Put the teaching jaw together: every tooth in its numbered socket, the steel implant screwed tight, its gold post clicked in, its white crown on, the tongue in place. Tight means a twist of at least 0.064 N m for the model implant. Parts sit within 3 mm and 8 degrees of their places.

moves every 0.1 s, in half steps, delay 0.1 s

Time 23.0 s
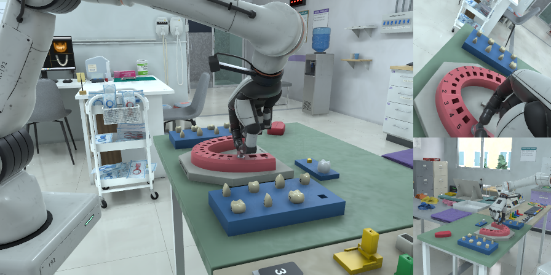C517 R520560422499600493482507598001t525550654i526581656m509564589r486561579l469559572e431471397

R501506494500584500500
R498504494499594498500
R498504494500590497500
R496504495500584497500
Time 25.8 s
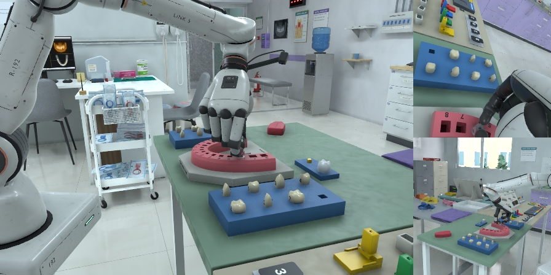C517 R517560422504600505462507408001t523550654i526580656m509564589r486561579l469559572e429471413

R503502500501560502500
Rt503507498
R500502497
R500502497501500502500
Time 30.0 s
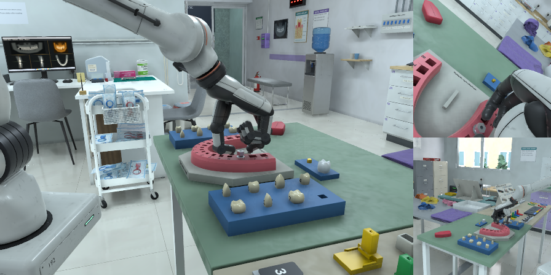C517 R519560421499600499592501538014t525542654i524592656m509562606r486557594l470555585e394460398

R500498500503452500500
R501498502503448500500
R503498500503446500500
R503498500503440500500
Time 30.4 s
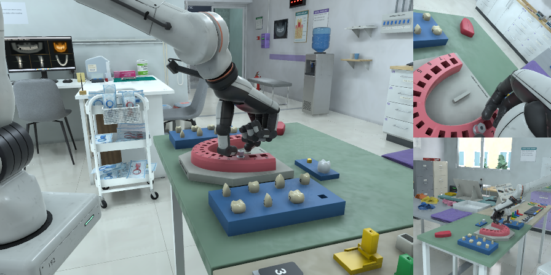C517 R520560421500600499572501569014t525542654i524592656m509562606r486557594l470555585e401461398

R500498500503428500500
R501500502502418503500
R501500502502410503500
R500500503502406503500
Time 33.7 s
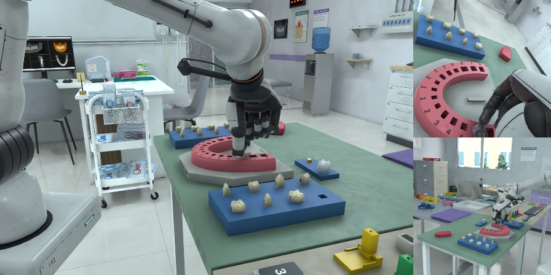C517 R520560422498600500541501591000t524550654i526581657m509562598r486557587l470557579e417465396

R495500496499568496500t501504499i501494497m500500498r499501498l500500499
R493500498499558496500
R493500498499554496500t501505499i501493497m500501497r500501497l500501498
R493500498499550498500t501505498i501492496m500501497l501501497
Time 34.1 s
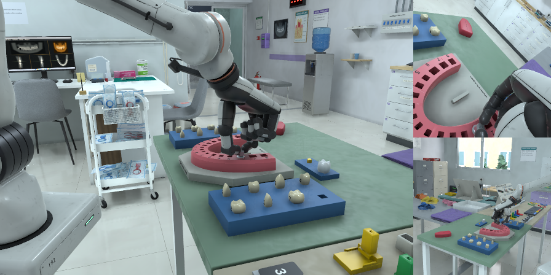C517 R520560421499600501580501560000t524550654i526581657m509562596r486558585l469557577e401461398

R494502499499544498500m500501497r500501497
R494502499499540498500t501505498i502491496m500500497r499501497l500501498
R494502499499538498500
R493502501499536498500t501506498i502491495m500501497r500502498l500501498
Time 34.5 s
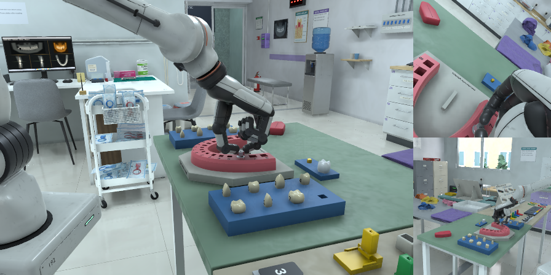C517 R519560421499600501595501530000t525551654i526581657m510563592r486559581l469559574e394460398

R493502501499536498500
R494502502497538500500
R494502502497538500500
R494502502498540501500
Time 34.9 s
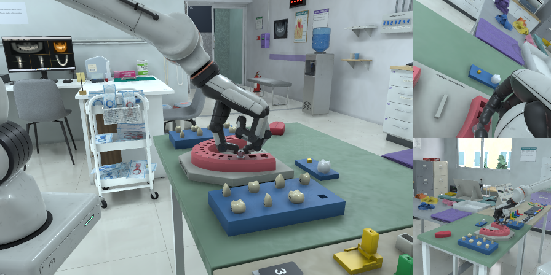C517 R519560420499600501600501502000t524551654i526582657m510564589r486561580l469560573e390460398

R494502502498540501500
R496502501497540500500
R496502501497540500500
R494502502498554501500
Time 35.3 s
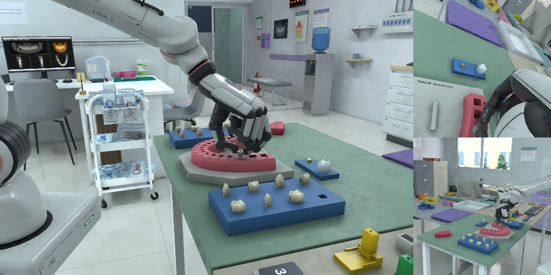C517 R519560420500600500596500472000t525551654i526582657m510564589r486561580l469560573e391460399

R494502502498572501500
R495502504498582501500
R495502504498588501500
R495502504498594501500
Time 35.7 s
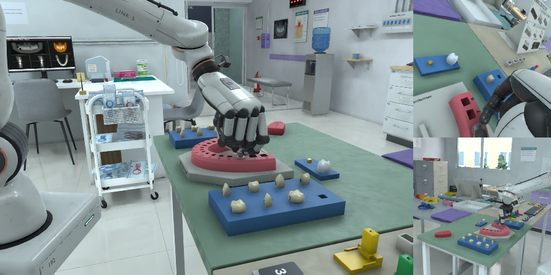C517 R518560420500600501567501425000t525551654i526581657m510564589r486561580l469560573e400461402

R496502505497598502500
R498502507498604504500
R499502506500606503500
R499502506500608503500
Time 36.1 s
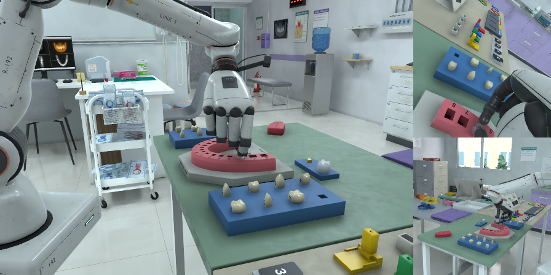C517 R517560421500600500496500400001t525551654i526581657m510564589r486561580l469560573e420467412

R501502504500608503500
R501504504500606503500
R501504504501572502500
R501502502501528502500
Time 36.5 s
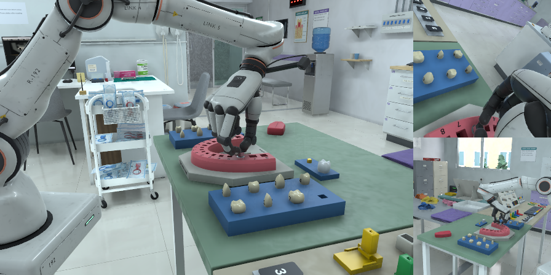C517 R518560422500600499427499432001t525551654i526581657m510564589r486561580l469560573e440478416

hold
hold
Rt501505498i501492496r500500499
Rt500502499i500497498
Rt500499500i500501500r500500501
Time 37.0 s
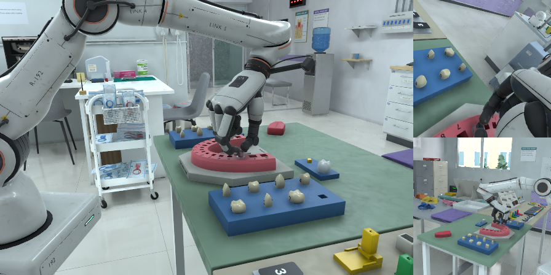C517 R518560422500600499423499436001t525551654i526581657m510564589r486561580l469560573e443480416

Rr500500501
Rt500497500i500502500
Rt500497500i500503500
R497500500t500495500i499505500m500500501l500500501
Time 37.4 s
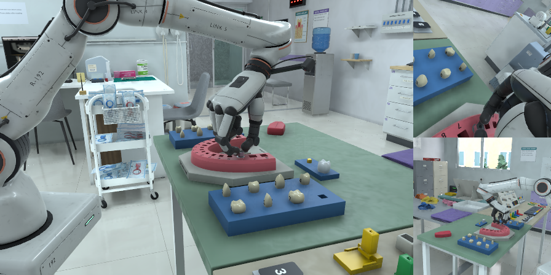C517 R518561423499600500423499436003t525549654i526583657m510564589r486561581l469560573e444480416

Rt500493500i499510500m500499507r500499502l500500504
Ri499507500m500497510r500495506l501497507
Rm499498511r500497509l501498504
Rm499500508r499500506l501497505
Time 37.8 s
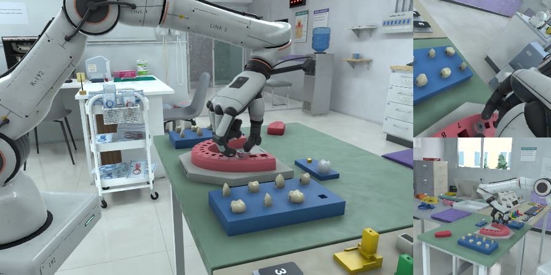C517 R518561423499600500423499436014t525542654i525592657m509562598r486557585l469557578e444481416

Rr500500503l501498504
R499498498500498500500m500500503r500500503l501498504
R498498497500464500500i500499500r500500503l501500503
R495498494503418500500r500500503
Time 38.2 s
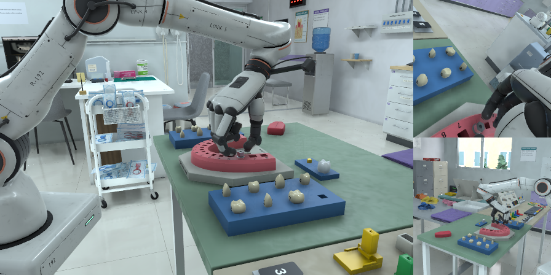C517 R518561423499600500426499433015t525541654i525593657m509562605r486557591l470555583e443480416

R494496495502394499500
R496496495499390498500
R498496497499392498500
R499496496500394497500
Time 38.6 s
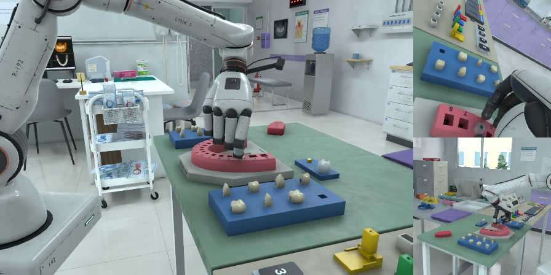C517 R518561422498600500494500400014t525541654i525592657m509561605r486557594l470555584e427470414

R498496494500396497500
R496496495500402497500
R498496497502408496500
R499496498503416498500
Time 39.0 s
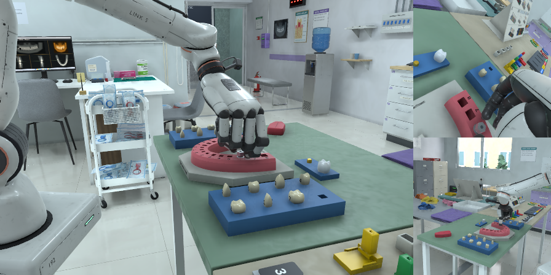C517 R518561421498600499565501424014t525541654i525592657m509561605r486557594l470555584e406462405

R500496497503422498500
R500496497502434496500
R500496497502448496500
R499496498503458498500
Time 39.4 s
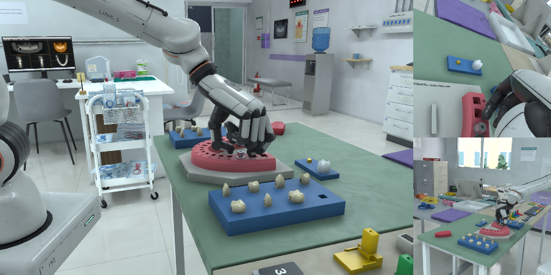C517 R518561421499600499595501470014t525541654i525592657m509561605r486557594l470555584e394460399

R500496497502462499500
R499498496502462499500
R500498497502462499500
R500498497502462499500
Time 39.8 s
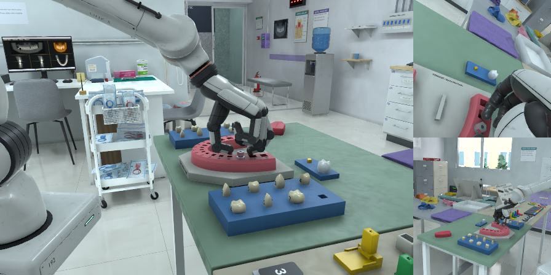C517 R519561421499600499600501500014t525541654i525592657m509561605r486557594l470555584e391460398

R502498499502462499500
R502498499503464500500
R500498497503464500500
R500498497503462500500
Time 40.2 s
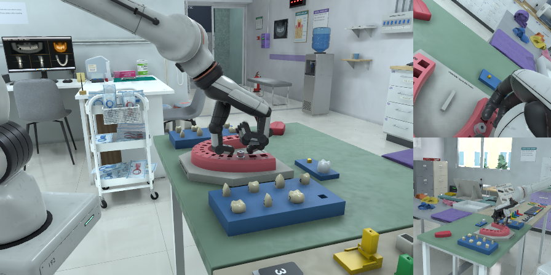C517 R519561421499600499596501528014t525541654i525592657m509561605r486557594l470555584e392460399

R502498499503462500500
R501498502503456500500
R500500500503450500500
R500498500503448500500
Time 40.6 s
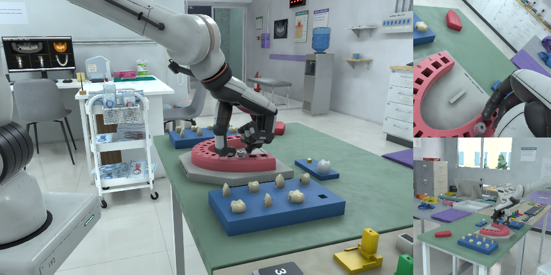C517 R519561421500600499582501557014t525541654i525592657m509561605r486557594l470555584e397461398

R501498502503444500500
R501498502503434500500
R501500502502422503500
R500500500502414503500
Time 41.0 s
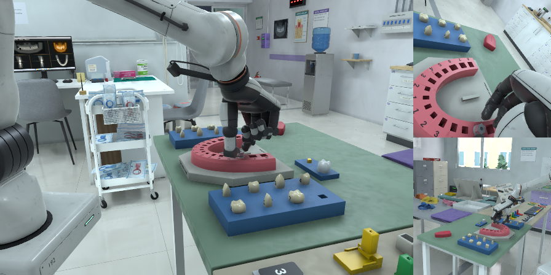C517 R520560421501600500547500588014t525541654i525592657m509561605r486557594l470555584e408462397

R500500503502404503500
R500500503501410504500
R501500502501448504500
R500500500501484504500
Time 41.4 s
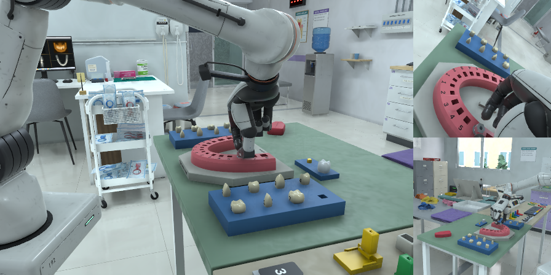C517 R520560422501600501485499599014t525541654i525592657m509562605r486557594l470555584e428469395

hold
hold
Rt500503501i500496500
Rt499504501i500495500
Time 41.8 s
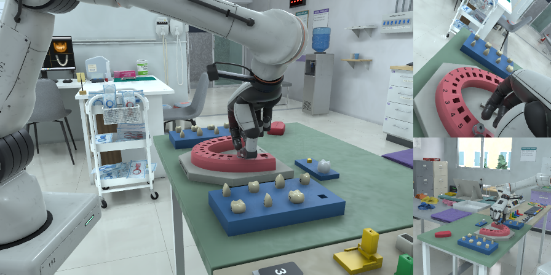C517 R520561422500600501482499598014t525541654i525592657m509562605r486557594l470555584e431471395

Ri500495500
Rt500503500i501495500
Rt501503500i501494500
Ri500494500
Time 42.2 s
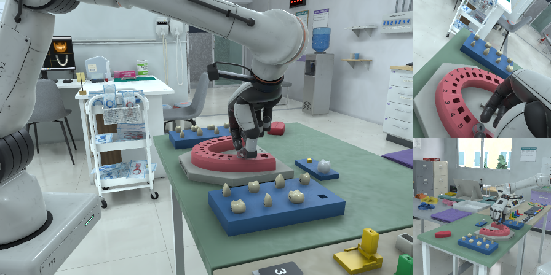C517 R520561422499600501482499598006t524546655i525586657m509561605r486557594l470555584e432471395

Rt500503500i500494500
Rt500504499i500498499
Rt500504499i500500499
Rt500501499i501497498
Rt500503498i501493497m500500497r500501497l500500498
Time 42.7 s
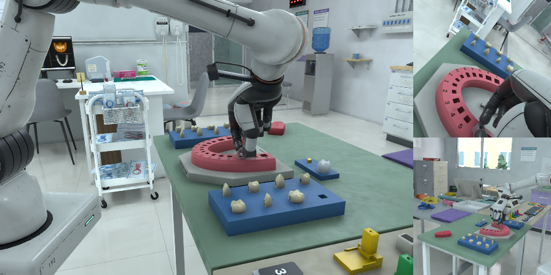C517 R520561422499600501482499598001t524549655i526582657m509562605r486557594l470555584e432471395

R497498500t501505497i502491496m500499495r500500496l501500496
R496498498500512500500i501492497r500500496
R496498495500550500500m500500495r500500496l501501496
R498500494500584500500t501506498m500500495r500500496l501501496
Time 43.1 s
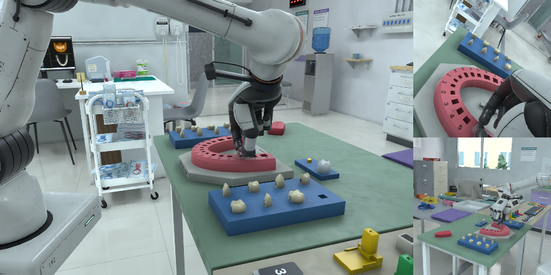C517 R520560422499600501491499600000t524549654i526580657m509561600r486557589l470556580e431470395

R495500494499592498500m500500496r499501496
R495500494498588497500i501492496m500500496r499501496l500501497
R494500495499580496500m500500496r500501496l500501497
R494500495499568496500m500500496r500501496l500501497
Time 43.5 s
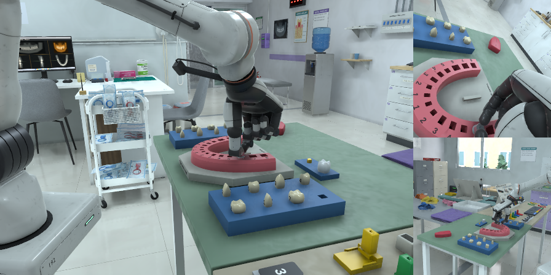C517 R520560421498600500555501584000t524550654i526580657m509561594r486558584l470557576e413463396

R492500496500558497500m500501497l500501497
R493500498499554498500m500502498r499502498
R493500498498550497500
R493500498498544497500m500502498r499502499l500501499
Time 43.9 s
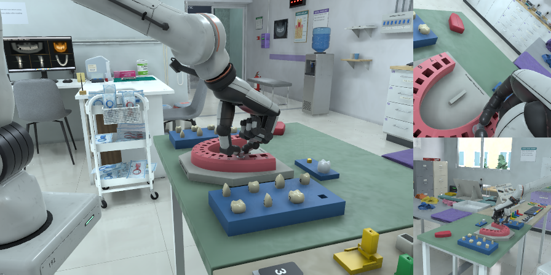C517 R520560421498600501585501552000t524550654i526581657m509563590r486559580l469559573e399461398

R493500498499540498500
R494500499499538498500
R493500501499536498500
R493500501499536498500
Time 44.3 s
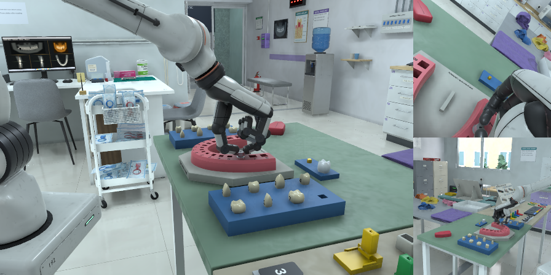C517 R520561420499600501597501524001t524550654i526581657m509564589r485560580l469559572e393460398

R493502501499538498500
R493500501497538500500
R493500501498540501500
R493502501500540500500i502491495r500501499
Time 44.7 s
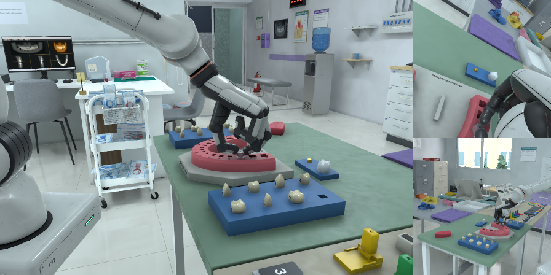C517 R519561420499600501600501495001t524551654i526581658m509564589r485560580l469559572e391460398

R493502501499538498500
R494502502498540501500
R494502502498556501500
R494500502498572501500
